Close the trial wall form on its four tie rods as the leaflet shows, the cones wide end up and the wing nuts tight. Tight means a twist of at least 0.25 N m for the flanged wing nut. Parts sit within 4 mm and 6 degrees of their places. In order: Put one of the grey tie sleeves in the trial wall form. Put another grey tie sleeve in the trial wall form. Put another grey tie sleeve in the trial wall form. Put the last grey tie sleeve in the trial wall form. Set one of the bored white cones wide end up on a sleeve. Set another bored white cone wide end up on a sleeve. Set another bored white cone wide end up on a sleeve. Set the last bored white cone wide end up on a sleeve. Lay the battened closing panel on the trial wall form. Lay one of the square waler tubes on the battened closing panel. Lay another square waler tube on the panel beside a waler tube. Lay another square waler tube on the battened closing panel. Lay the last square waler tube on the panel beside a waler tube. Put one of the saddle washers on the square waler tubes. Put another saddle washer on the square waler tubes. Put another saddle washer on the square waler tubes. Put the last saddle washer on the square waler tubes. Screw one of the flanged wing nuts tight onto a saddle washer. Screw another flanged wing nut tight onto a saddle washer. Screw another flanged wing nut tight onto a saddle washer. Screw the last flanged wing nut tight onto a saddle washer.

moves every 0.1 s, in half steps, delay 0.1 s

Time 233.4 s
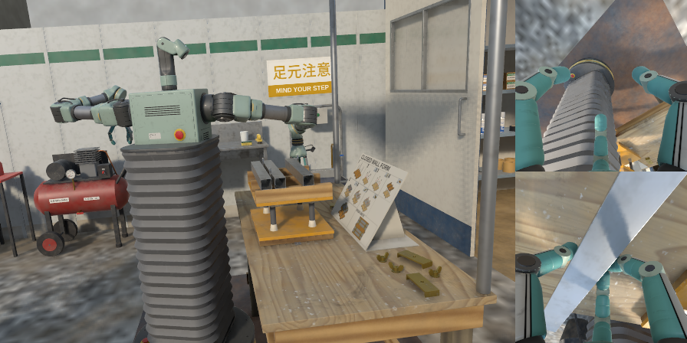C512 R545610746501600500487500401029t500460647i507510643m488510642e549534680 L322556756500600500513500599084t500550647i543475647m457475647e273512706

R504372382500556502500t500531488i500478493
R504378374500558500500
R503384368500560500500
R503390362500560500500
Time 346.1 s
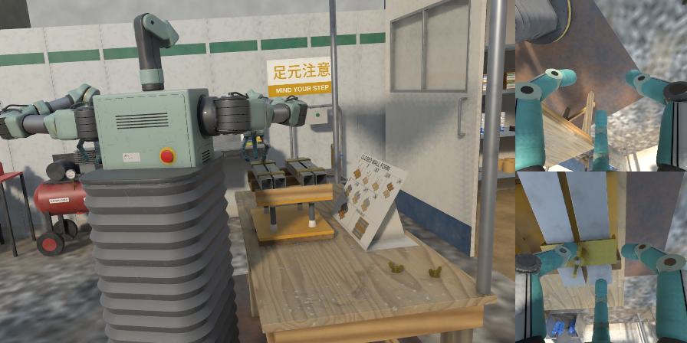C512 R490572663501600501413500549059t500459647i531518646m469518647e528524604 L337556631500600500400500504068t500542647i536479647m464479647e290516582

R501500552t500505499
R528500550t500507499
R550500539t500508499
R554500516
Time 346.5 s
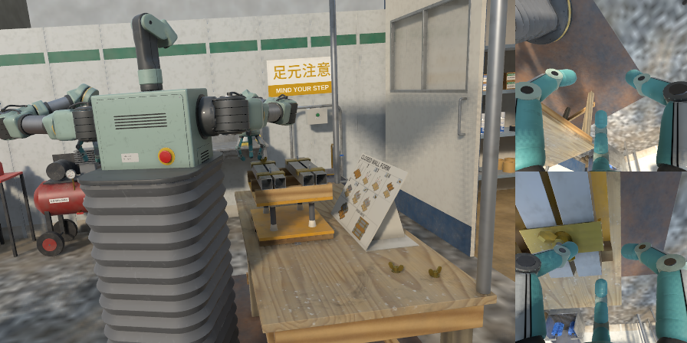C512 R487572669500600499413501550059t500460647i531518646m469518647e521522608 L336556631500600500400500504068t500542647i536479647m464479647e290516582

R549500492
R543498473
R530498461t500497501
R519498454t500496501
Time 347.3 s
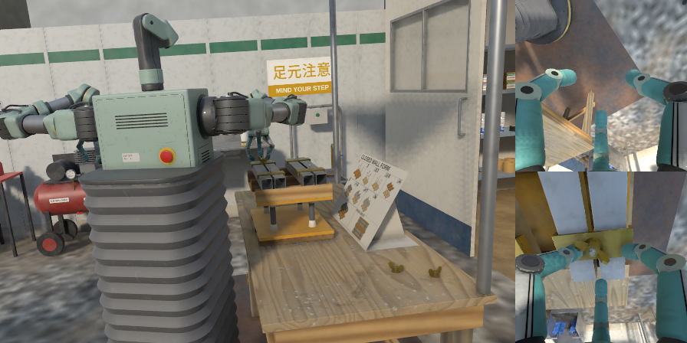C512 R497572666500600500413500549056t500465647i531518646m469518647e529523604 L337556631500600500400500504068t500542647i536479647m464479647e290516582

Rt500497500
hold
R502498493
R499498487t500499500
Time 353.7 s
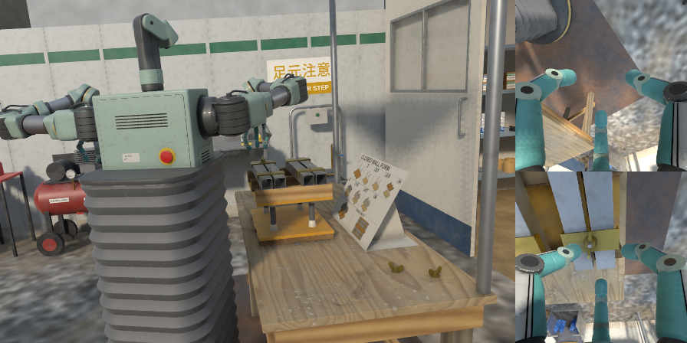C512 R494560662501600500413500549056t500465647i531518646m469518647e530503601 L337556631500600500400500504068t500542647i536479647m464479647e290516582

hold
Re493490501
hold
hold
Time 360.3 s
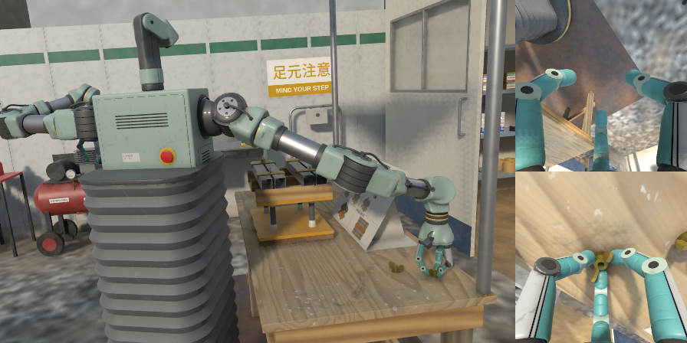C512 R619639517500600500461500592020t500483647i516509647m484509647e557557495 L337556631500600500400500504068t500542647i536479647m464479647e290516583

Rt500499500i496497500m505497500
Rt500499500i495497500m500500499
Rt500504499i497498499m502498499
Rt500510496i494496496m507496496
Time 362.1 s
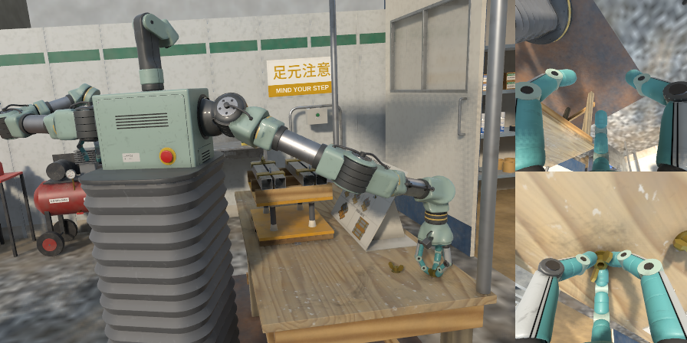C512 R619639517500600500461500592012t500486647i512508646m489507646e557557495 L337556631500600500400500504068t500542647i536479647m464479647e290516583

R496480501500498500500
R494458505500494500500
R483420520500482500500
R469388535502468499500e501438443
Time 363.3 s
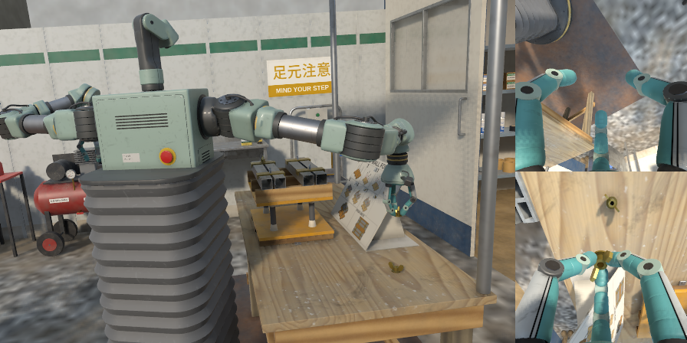C512 R598598543501600501410500543012t500485647i512508646m489507646e559535483 L337556631500600500400500504068t500542647i536479647m464479647e290516583

R406408609500410503500e534456560
R411416605501414502500
R417424599501418502500i491490494
R419430595500422500500
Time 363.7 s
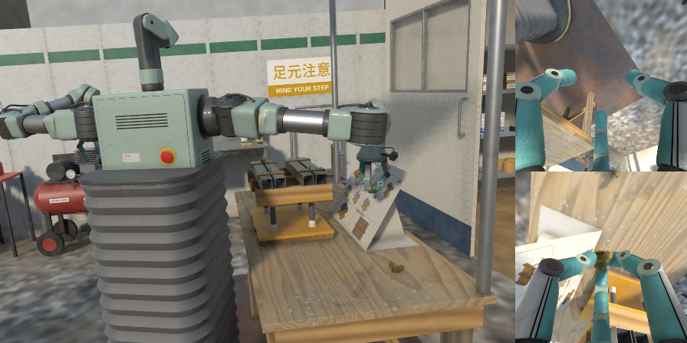C512 R584584561500600501400500496012t500485647i512508646m489507646e564528491 L337556631500600500400500504068t500542647i536479647m464479647e290516583

R419434595500424500500
R417434599500424500500
R418438598501428502500
R422444593501434502500
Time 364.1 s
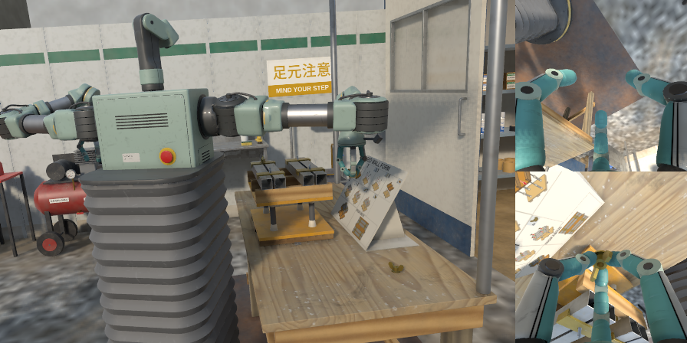C512 R572574576500600501410500456012t500485647i512507646m489507646e569522503 L337556631500600500400500504068t500542647i536479647m464479647e290516583

R431454579501446502500
R440460571501452502500
R434460579500450500500
R420456597500444500500i492491494
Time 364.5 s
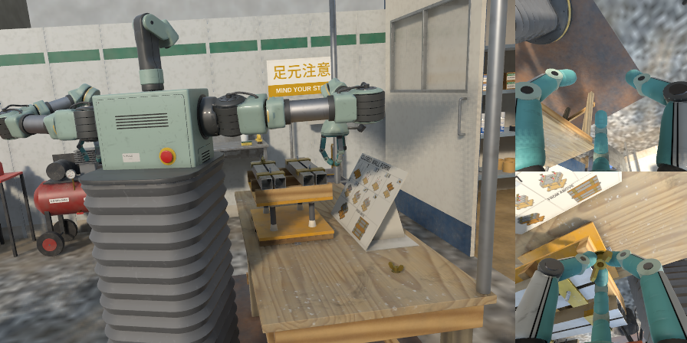C512 R561567589499600501428500431012t500485647i512507646m489507646e571516518 L337556631500600500400500504068t500542647i536479647m464479647e290516583

R408464610500442500500e492450634
R407476613501446502500
R422494593501458502500
R443508566501472502500
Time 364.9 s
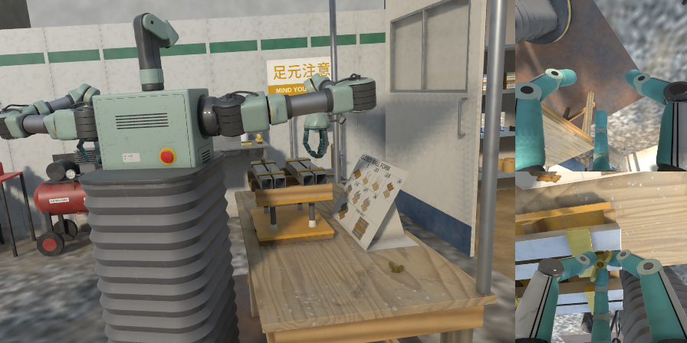C512 R548562606498600500452499413012t500485647i512507646m489507646e571510536 L337556631500600500400500504068t500542647i536479647m464479647e290516583

R467512535501484502500
hold
hold
Rt500513493i493491495m509489493
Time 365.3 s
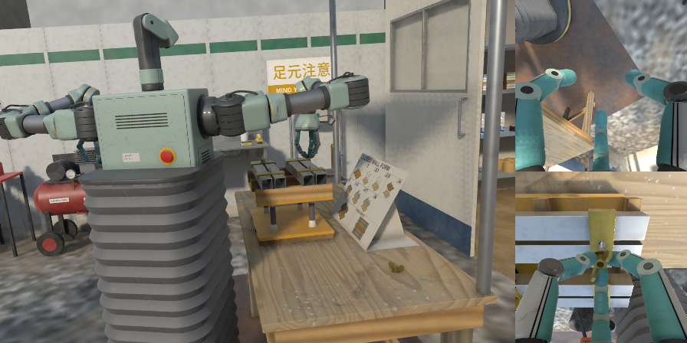C512 R542564612498600500460499408012t500485647i512507646m489507646e569508546 L337556631500600500400500504068t500542647i536479647m464479647e290516582

hold
hold
R500512497502500499500
R502524496
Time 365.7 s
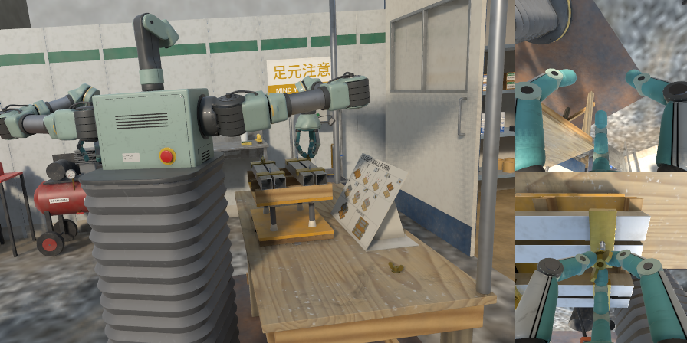C512 R542564613498600500460499408012t500485647i513507646m489507646e569508546 L337556631500600500400500504068t500542647i536479647m464479647e290516583

R503532495
R503532495502500499500
R502526496
R500520497
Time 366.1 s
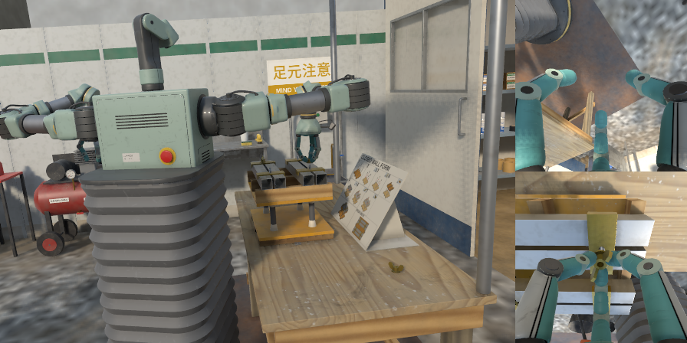C512 R543569612498600501460500408012t500485647i513507646m489507646e569510546 L337556631500600500400500504068t500542647i536479647m464479647e290516583

hold
R500508497m508488494
hold
hold
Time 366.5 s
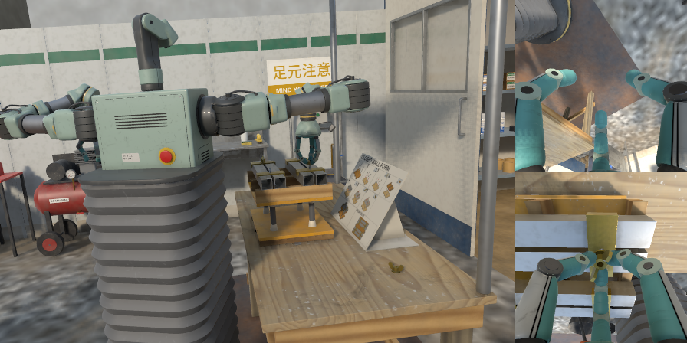C512 R542570612499600502460501408012t500485647i513506646m489506645e569511546 L337556631500600500400500504068t500542647i536479647m464479647e290516583

R502504499
R503502500
R500502500
hold
R497502497
hold
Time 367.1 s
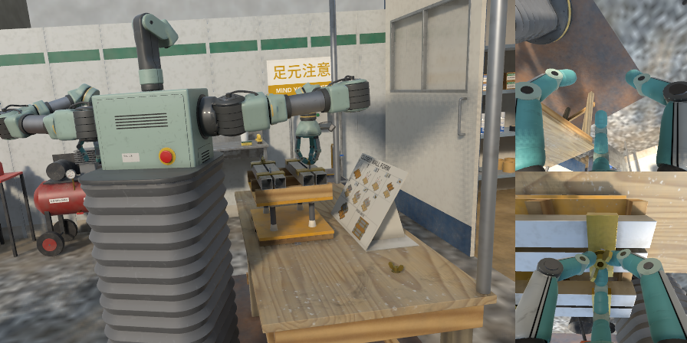C512 R542570612499600501460501408012t500485647i513506646m489506646e569510546 L337556631500600500400500504068t500542647i536479647m464479647e290516583

R499502496
R502502493t500514493m506489494
hold
R506502495
R506502498
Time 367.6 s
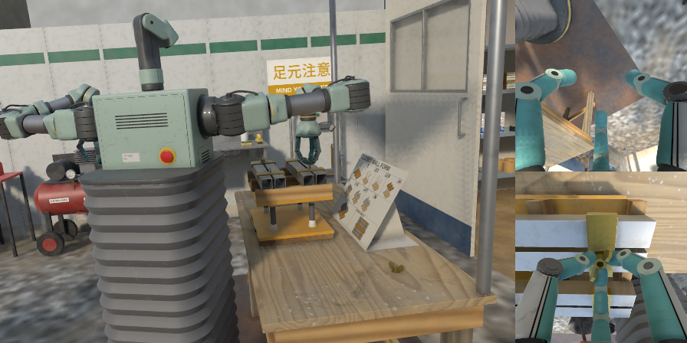C512 R542570612499600501460501408012t500485647i513506646m489506645e569511546 L337556631500600500400500504068t500542647i536479647m464479647e290516583

R506502500
R503502503
R500502503
R497502503
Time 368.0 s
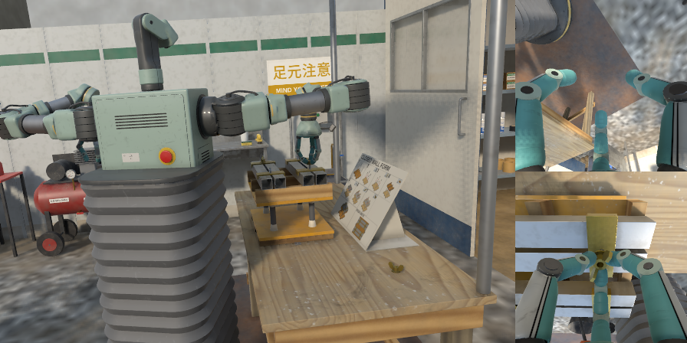C512 R543570612499600501460501408012t500485647i513507646m489506645e569511546 L337556631500600500400500504068t500542647i536479647m464479647e290516583

R496502501
R495502497
R495502494
R498502491
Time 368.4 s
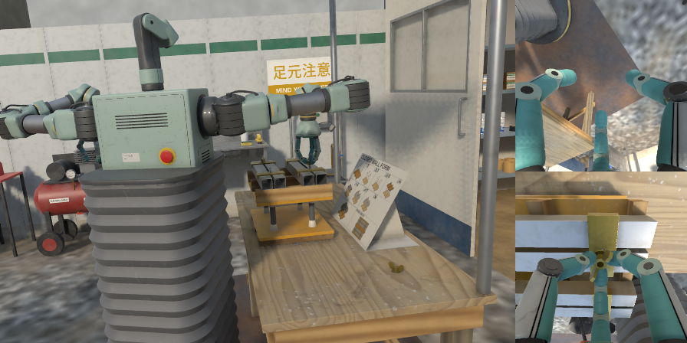C512 R542570612499600501460501408012t500485647i513507646m489506645e569510546 L337556631500600500400500504068t500542647i536479647m464479647e290516583

R501502489m506490495
R503502492
R506502492
R507502496
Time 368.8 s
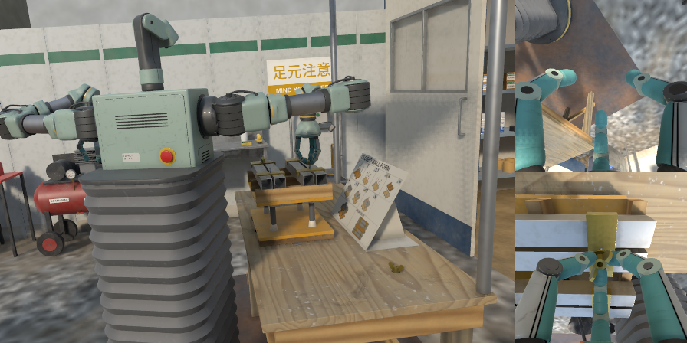C512 R542570612499600502461501408012t500485647i513506646m489506645e569511545 L337556631500600500400500504068t500542647i536479647m464479647e290516583

R507502499
R503500503
R498500501i495491496m508490495
R498502501
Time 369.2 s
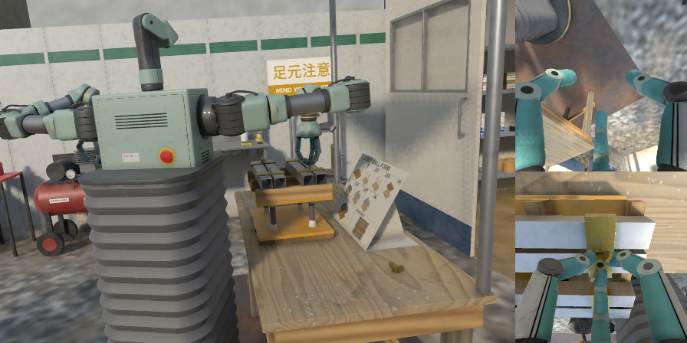C512 R543570612498600501460500408012t500485646i512507646m488506646e569511545 L337556631500600500400500504068t500542647i536479647m464479647e290516583

R500504500
hold
hold
hold
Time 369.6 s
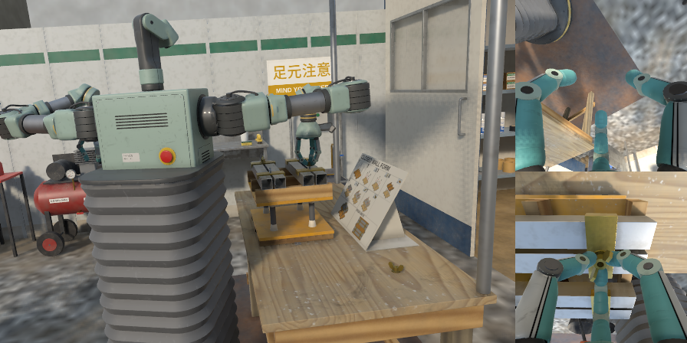C512 R543571612499600501460500408012t500485646i513507646m489506646e569511546 L337556631500600500400500504068t500542647i536479647m464479647e290516583

R502502499
R500506500
R500510500
R500512500502508499500
R500508500502546499500
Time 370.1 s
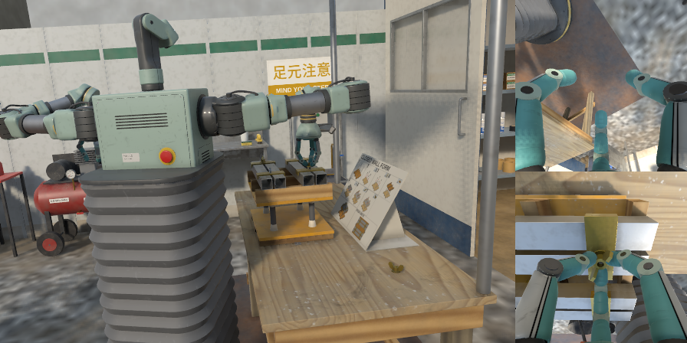C512 R542572612499600501460500408012t500485646i513507646m489506646e569511546 L337556631500600500400500504068t500542647i536479647m464479647e290516583

R500504500500592500500
R500500500500630500500
R500498500500650500500
R502498499500656500500t500514493i492491495e498506507
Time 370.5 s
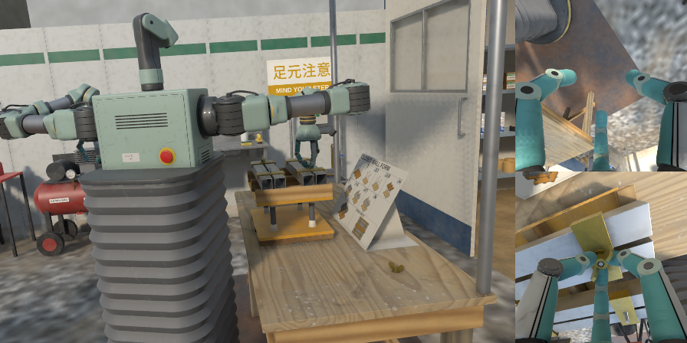C512 R542573612500600501424500435012t500485646i514507646m489507646e569513546 L337556631500600500400500504068t500542647i536479647m464479647e290516583

R502498499500656500500
R502498499501658502500
R502498499500650500500t500511495i494493496m505493496
R500498497500612500500t500504499i498498499m501497499
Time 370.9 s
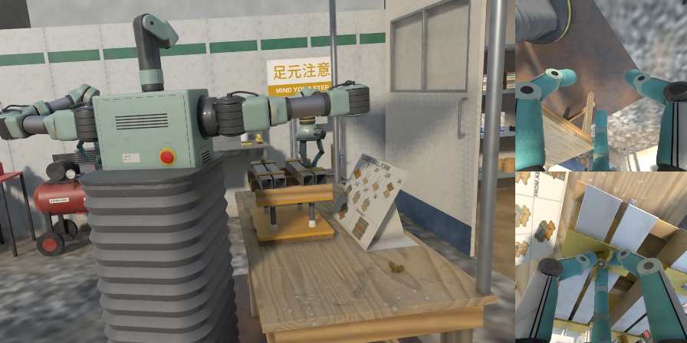C512 R542573612501600501401501513012t500485646i514507646m490507646e569514546 L337556631500600500400500504068t500542647i536479647m464479647e290516583

Rt500499500i501500500m499500500
Rt500498500i502501500m498500500
Rt500497499i503502500m497501500
Rt500496499i504503500m496501500
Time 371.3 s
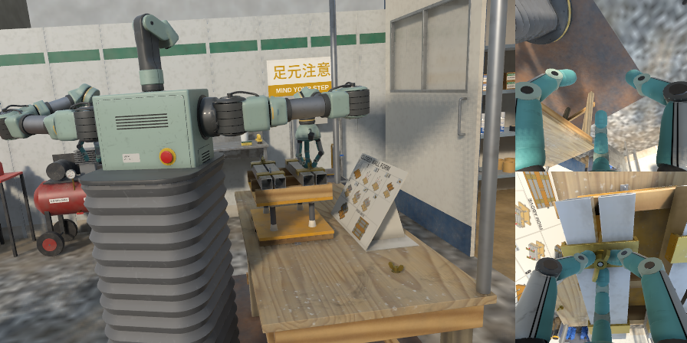C512 R542573612501600500413501549016t500483647i515507646m489509646e569515547 L337556631500600500400500504068t500542647i536479647m464479647e290516583

Rt500489499i510507500m486506500
Rt500483500i515509500m477511500
Ri512508500m482509500
Rm492504500
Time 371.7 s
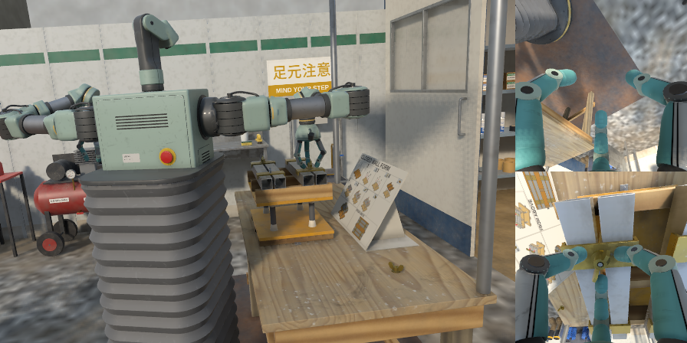C512 R543573612501600500413501549046t500469646i526515647m473516646e569515547 L337556631500600500400500504068t500542647i536479647m464479647e290516583

R499498498
hold
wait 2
R496496498
R493494498
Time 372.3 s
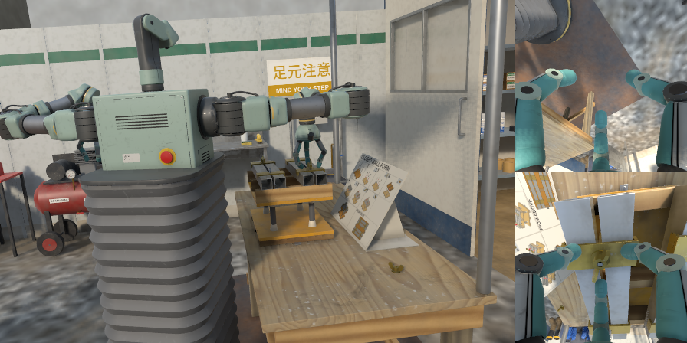C512 R542573612501600500413501549056t500464646i531518647m469518646e569515547 L337556631500600500400500504068t500542647i536479647m464479647e290516583

R490494498
R489494496
R487494498
R487492498500500503500
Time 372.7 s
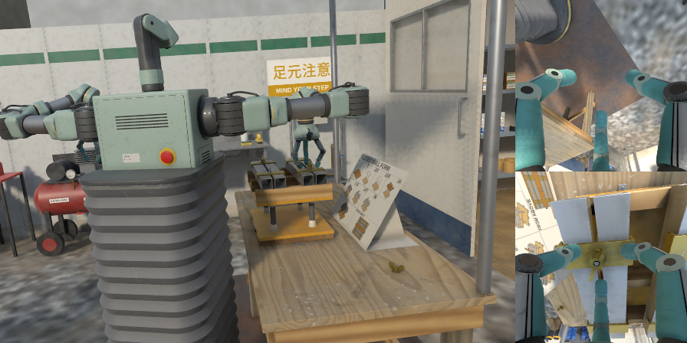C512 R541573612501600500413501549056t500464646i531518647m469518646e569515547 L337556631500600500400500504068t500542647i536479647m464479647e290516583

R486492499
R486492499
R482492497498500501500
R469494495
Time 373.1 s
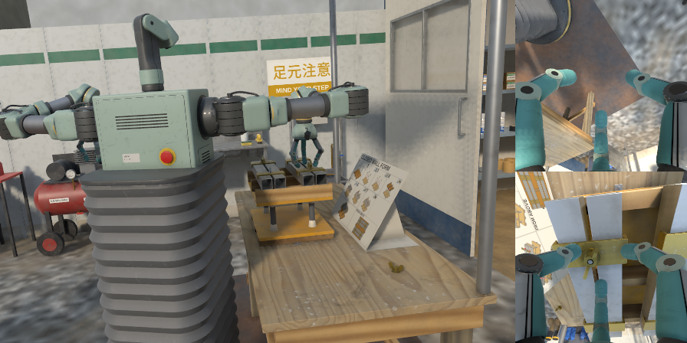C512 R539572612500600500413500549056t500464646i531518647m469518646e569515548 L337556631500600500400500504068t500542647i536479647m464479647e290516583

R455494494
R447496509
R453498528
R471498546
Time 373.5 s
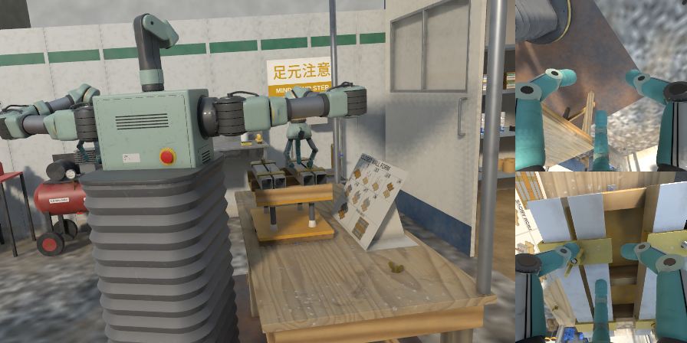C512 R533571613500600500413500549058t500461647i531518647m469518646e568515551 L337556631500600500400500504068t500542647i536479647m464479647e290516583

R496498554t500505499
R524498548t500506499
R549500537
R558500505t500504500
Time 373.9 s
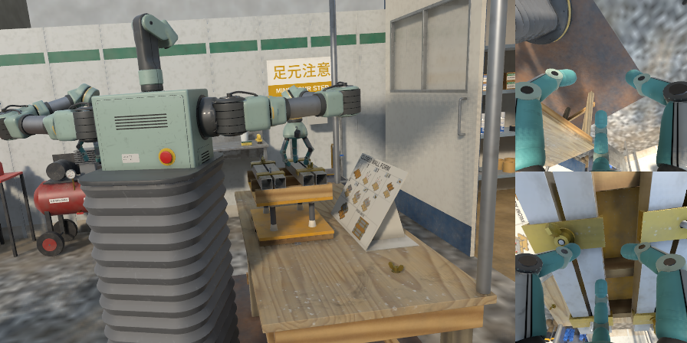C512 R532571620500600499413500550056t500465646i531518647m469518646e566515558 L337556631500600500400500504068t500542647i536479647m464479647e290516583

R556502475
R536500450t500498501
R510500438t500495501
R481500445t500493501
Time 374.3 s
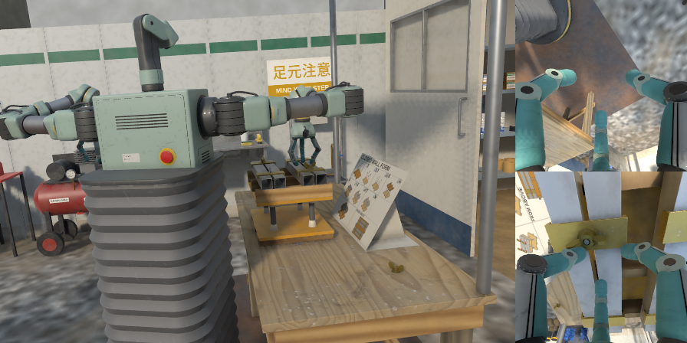C512 R539571618500600500413500549052t500471645i531518647m469518646e567515554 L337556632500600500400500504068t500542647i536479647m464479647e290516583

R459500459t500491502e504498489
R446502484t500490502
R446504505t500491502
R461504529t500496501
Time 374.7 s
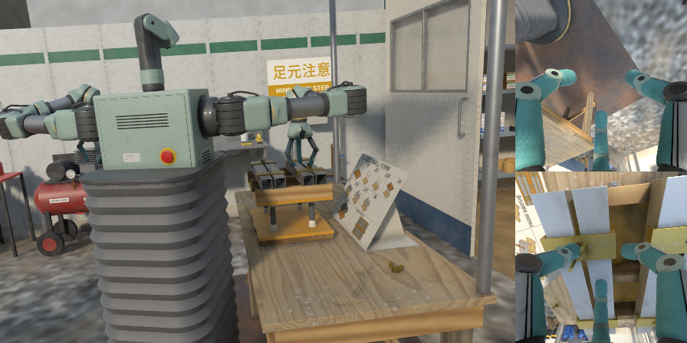C512 R534571613501600500413501549059t500460647i531518647m469518646e568514551 L337556632500600500400500504068t500542647i536479647m464479647e290516582

R485500550t500502500
R515500553t500506500
R541500547t500508499
R562500531t500510499
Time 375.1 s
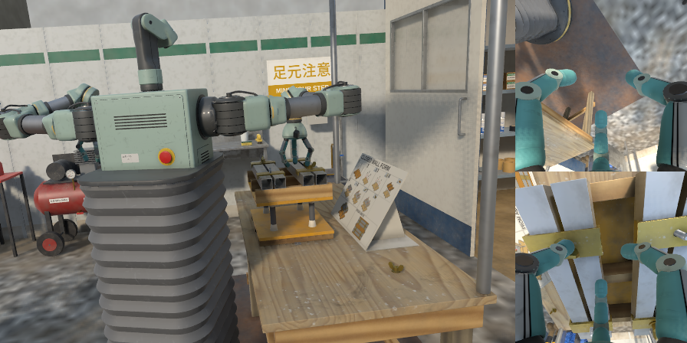C512 R530571616499600496414501552061t500456648i531518647m469518646e566514558 L337556630500600500400500504068t500542647i536479647m464479647e290516583

R571502515t500509498
R556504482
R527506452t500498501
R491500441t500494502
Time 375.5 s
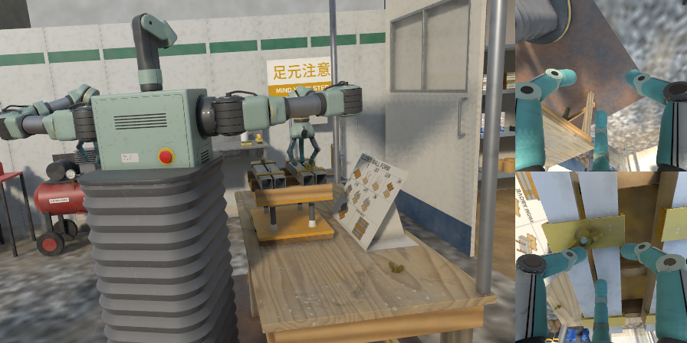C512 R539572619500600499413500550052t500471645i531518647m469518646e567514555 L337557632500600500400500504068t500542647i536479647m464479647e290516583

R463496445t500493502
R444496472t500494501
R440498502t500497500
R455500537
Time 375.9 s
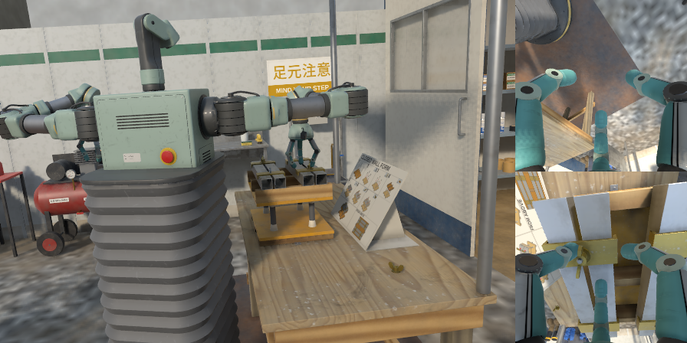C512 R535572612500600500413500549058t500461647i531518647m469518646e569515550 L337556631500600500400500504068t500542647i536479647m464479647e290516582

R478500554t500503500
R508500554t500505499
R535500546t500507499
R554500522
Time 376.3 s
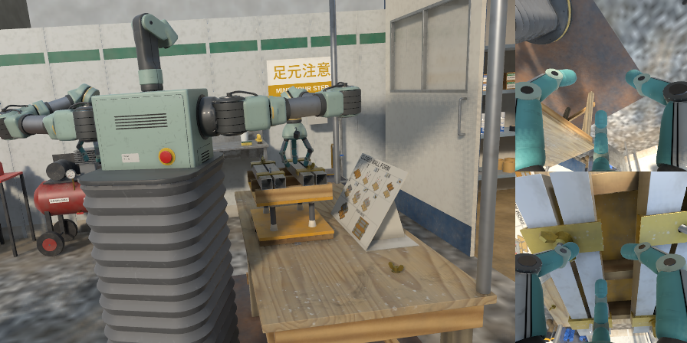C512 R531572619500600499413501550058t500461647i531518647m469518646e566515558 L337556631500600500400500504068t500542647i536479647m464479647e290516583

R560500493t500503500
R548500464
R527500442t500497501
R496500440t500495501
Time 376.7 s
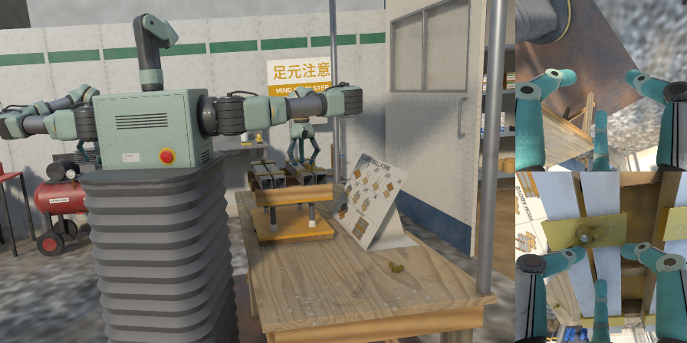C512 R538572619500600499413500549052t500470646i531518647m469518646e567515556 L337556632500600500400500504068t500542647i536479647m464479647e290516583

R471500448t500493501e507498475
R451502471t500493501e500496503
R444502493t500493501
R452500524t500498501
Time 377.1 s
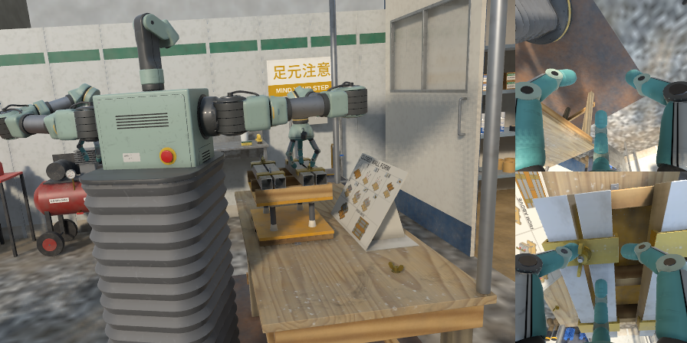C512 R535572613500600500413500549058t500461647i531518647m469518646e568515550 L337556631500600500400500504068t500542647i536479647m464479647e290516582

R470498545t500502500
R498498552t500505500
R525498553t500508499
R545500543t500508499
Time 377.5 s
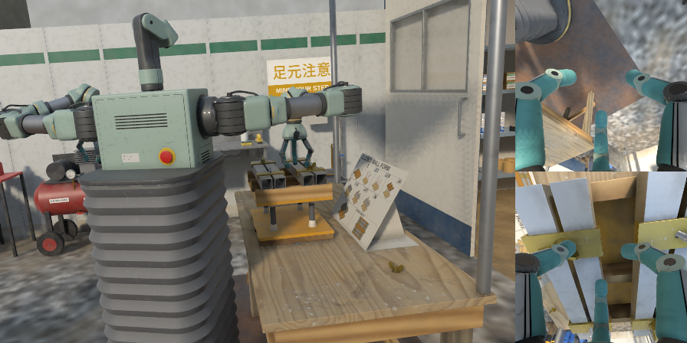C512 R530572616500600497414501551060t500459648i531518647m469518646e566514557 L337556631500600500400500504068t500542647i536479647m464479647e290516583

R554502522t500505499
R547502496
R541500474t500499500
R528498459t500497501
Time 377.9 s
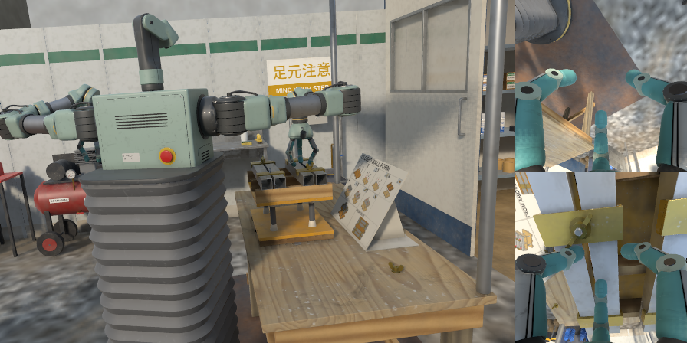C512 R537573622500600499413500549053t500469646i531518647m469518646e566514558 L337556632500600500400500504068t500542647i536479647m464479647e290516583

R516498454t500496501
R507498465t500495501
Rt500494501
Rt500492501
